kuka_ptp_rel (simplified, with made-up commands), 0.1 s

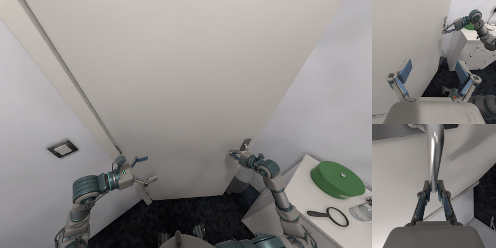R joints -4 44 26 133 -119 71 -82, 455 -368 1015, 80 27 -54, -55 -3 -83, 15. L joints 39 36 -7 144 -97 77 7, 366 80 1170, 37 -87 -33, -92 -39 1, 96. Torso joints 356. Base. Camera 89 -15 1664, 71 -13 -69, -18 -98 0

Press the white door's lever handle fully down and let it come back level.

R: PTP_REL {A1 -1.81, A2 -0.70, A3 0.27, A4 -0.21, A5 -0.17, A6 -2.87, A7 -5.07}
R: GRIP(0.0)
